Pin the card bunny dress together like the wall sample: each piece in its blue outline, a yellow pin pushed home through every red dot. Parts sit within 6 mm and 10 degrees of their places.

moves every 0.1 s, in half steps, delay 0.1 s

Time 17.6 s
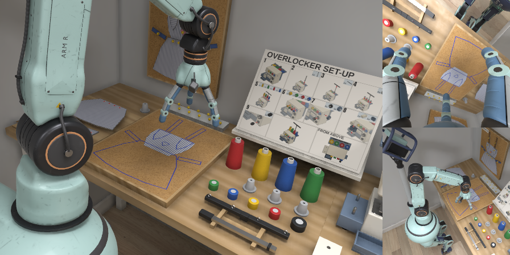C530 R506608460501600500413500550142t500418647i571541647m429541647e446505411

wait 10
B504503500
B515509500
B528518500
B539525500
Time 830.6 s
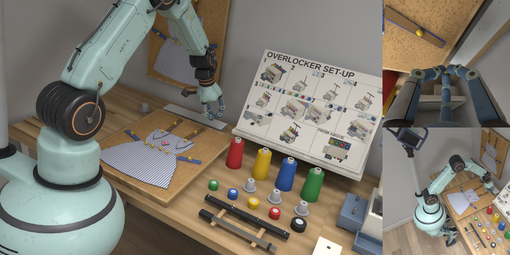C530 R531651544528594517546472584005t500490646i509505646m490506646e474532483

R498494506495468484500
R498494506495468484500
R498494506492468484500
R498496506492468484500
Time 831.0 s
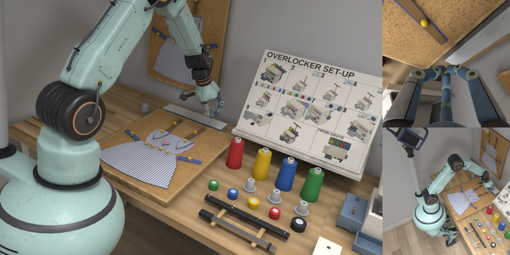C530 R531649545535591521520471594005t500490646i509505646m490506646e472531482

R497496508493468482500
R498498506493470482500
R498498506492470481500
R498500506489470481500
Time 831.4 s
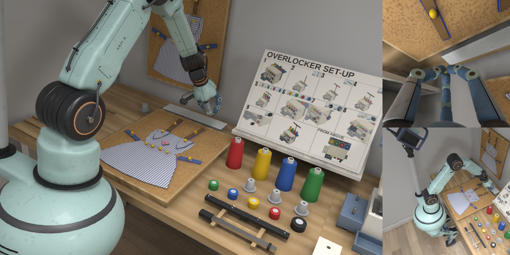C530 R531649547541588525494476597005t500490646i509505646m490506646e471530483

R500500507491470483500
R498500506490470480500
R498500506490472480500
R498500509490472480500
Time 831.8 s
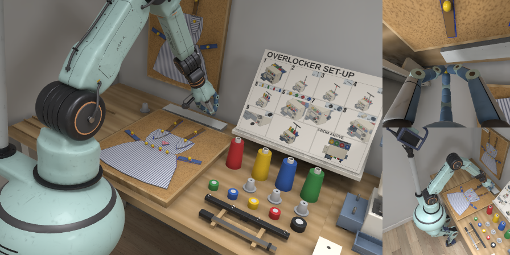C530 R530648548548583528469486594005t500490646i509505646m490506646e469530483

R498504506489472479500
R498504506489472479500
R498504509487472477500
R497504508487472477500
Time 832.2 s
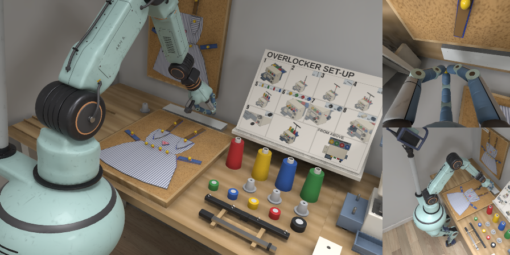C530 R530649550554578532449500586005t500490646i509505646m490506646e469531485

R498504506487474477500
R500506507487474477500
R497508508484474478500
R497508508484476478500
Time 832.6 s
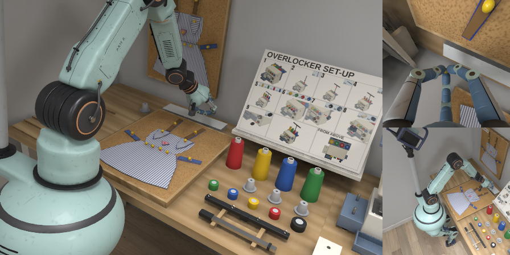C530 R530650551560571536434518573005t500490646i509505646m490506646e468533488

R498508506486478476500
R498510506486478476500i492494495m510496495
R498510506484476475500
R498508506484478475500
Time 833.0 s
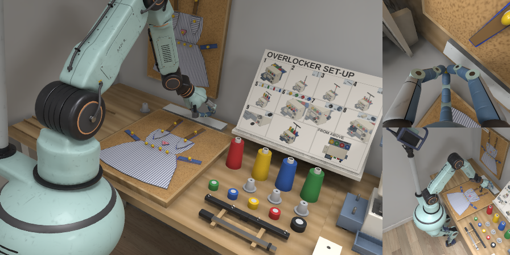C530 R529652553566565539428538558005t500490646i509505646m490506646e468536491

R498510506484480475500
R498510506482480474500
R498508509482480474500
R497510508482480474500
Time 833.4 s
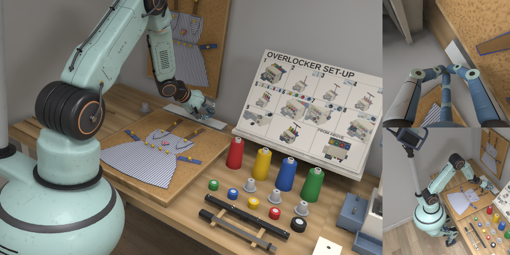C530 R529654554571557542430559540005t500490646i509504646m490506646e468540495

R497510508482482474500
R498510506481484475500
R500508507480482474500
R498510506480484474500
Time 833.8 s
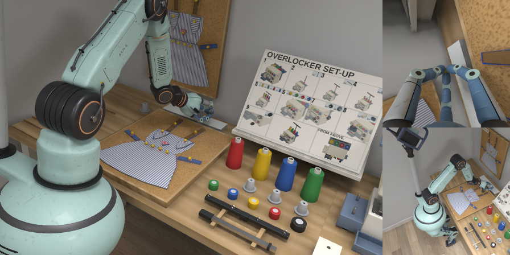C530 R528655556575549545438576521005t500490646i509504646m491506646e468545498

R498510506482484474500
R498510506481486473500
R498508506481486473500
R498510506480486474500
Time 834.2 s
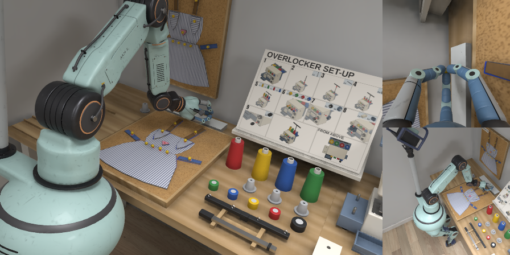C530 R528657558579540547454589502005t500490646i509504646m491506646e468551502

R498510506480488474500
R498508506483490477500i491496495m509496495
R499506504488494483500
R500502503493496490500
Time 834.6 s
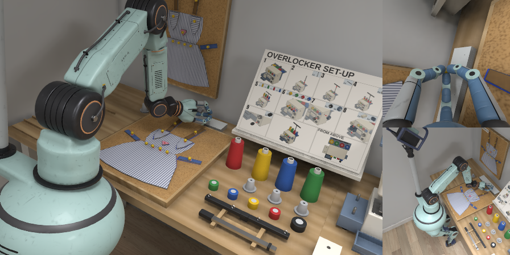C530 R528659559581532549471595486005t500490646i509505646m491506646e468556505

hold
hold
R498506499500500503500
R497512500
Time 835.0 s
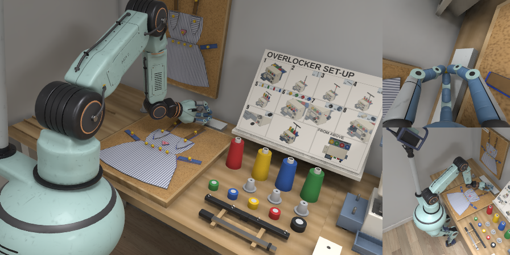C530 R528659559582530549474595484005t500490646i509505646m490506646e469556506

R497514500
R498512499500502500500
hold
R500502500
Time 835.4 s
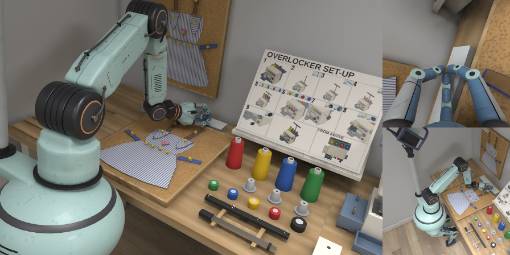C530 R527662559582531548473595484005t500490646i509505646m490506646e469558507

hold
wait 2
R499500502
hold
R500502500
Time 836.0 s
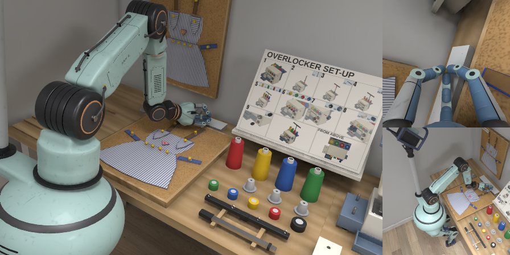C530 R527662559582531548473595484005t500490646i509505646m490506646e468558507

R500504500
hold
R500502500
R500502500
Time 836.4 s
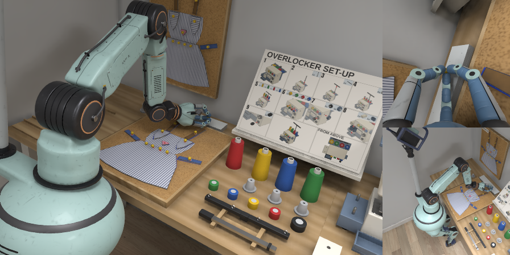C530 R527662559582531548473595484005t500490646i509505646m490506646e468559507

R500504500
hold
R500502500
R500502500
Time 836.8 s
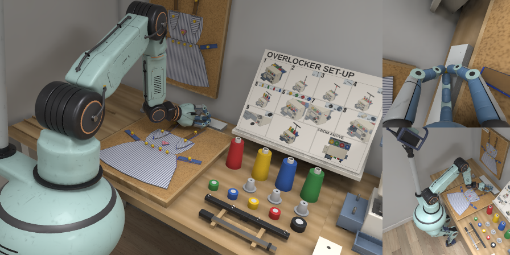C530 R527663559582531548473595484005t500490646i509505646m490506646e469560507

R500502500
hold
hold
R500502500500500503500
R500502500498500506500m509495495
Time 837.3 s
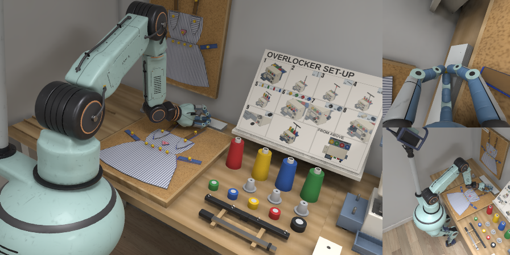C530 R527663559582532548472595484005t500490646i509504646m491506646e469559507

R500502500497500508500
R500502500497500508500
R500502500495500506500
R500502500495500506500
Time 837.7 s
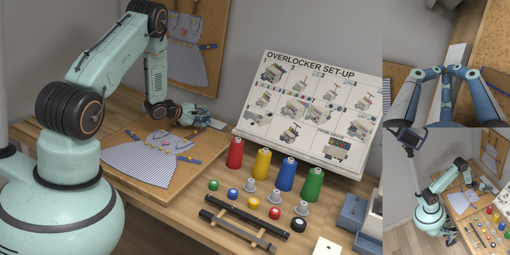C530 R527664559580537547468593481005t500489646i509504646m490504646e469557506

R500504503497500508500
R500504503497500508500
R500500500501500498500
R500500500501500496500i492497496m509499496
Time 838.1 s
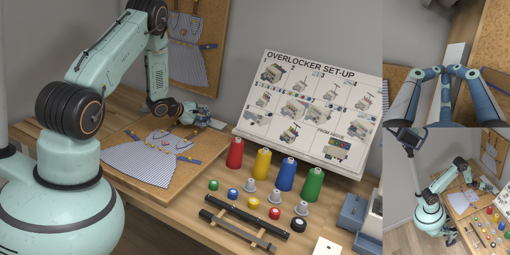C530 R527664559579540547465592481005t500489646i509504646m490504646e469556505

hold
hold
hold
hold
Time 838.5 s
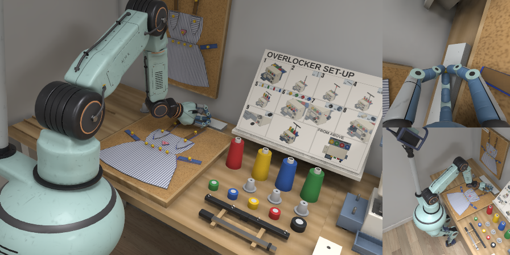C530 R527664559579539547466592480005t500489646i509505646m490504646e469556505

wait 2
R497502500t500507496i493495496m510498495
hold
R497502500
hold
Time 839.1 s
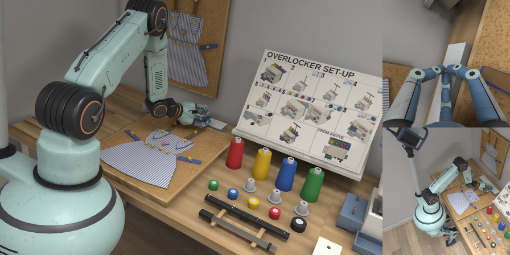C530 R527664559579539547466592480005t500489646i509504646m490504646e468556505

R497504500
hold
R500500500
Rm510500496
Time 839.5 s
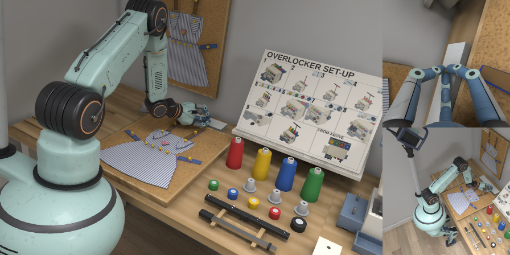C530 R527664559579539547466592481005t500489646i509504646m490504646e468556505

hold
hold
hold
hold
R500500500t500506497i493496496m508499496
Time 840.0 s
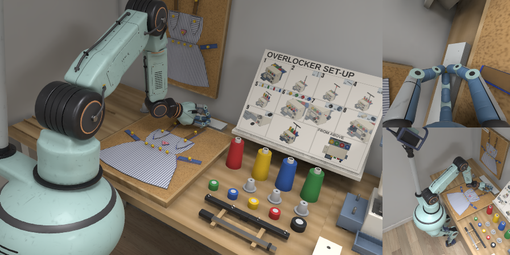C530 R527664559579539547466592480005t500489645i509504646m490504646e468556505

R500498500t500502499i497498499m504500499
Rt500499500i501500500m499500500
R498498499t500497500i503501500m497501500
R492492497t500495500i504502500m496502500
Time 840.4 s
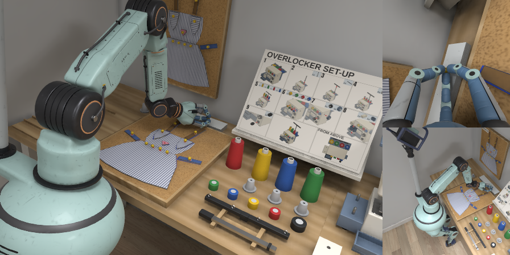C530 R527663559579540547466592480008t500488646i510504647m489505646e468556505

R486484492t500493500i507505500m494504500
R481468488t500495501i505504500
R481454488502500501500t500499501i502502500m499502501
R485448491505504506500
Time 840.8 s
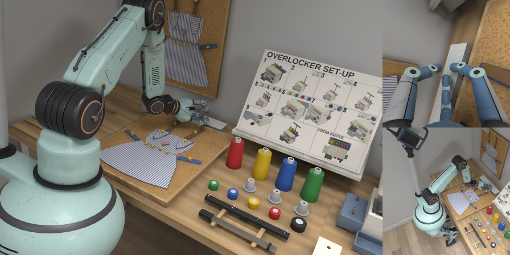C530 R523657557579540547466592481020t500482646i516508646m484508646e466549502

R489452494507508513500i499500500
R496468499513510520500
R500490500516514525500
R503500502519516527500
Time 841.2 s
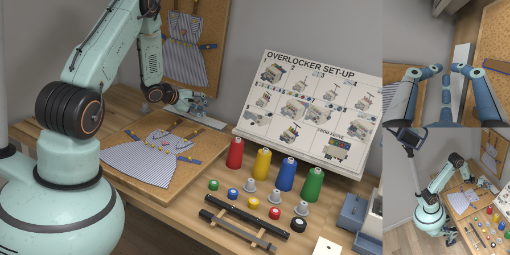C530 R522650556576546545452587492018t500483647i515508646m486508647e463540497

R505502504519516527500
R506502502518516526500
R504502501515518527500
R503502502515518527500
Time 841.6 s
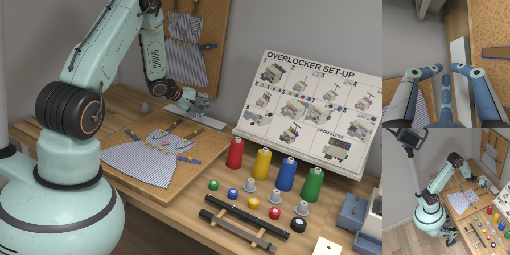C530 R523651556572556542435576510018t500483647i515508646m486508647e464538494

R503502502515518527500
R503502502515520527500
R504502501516520525500
R504504501514522524500
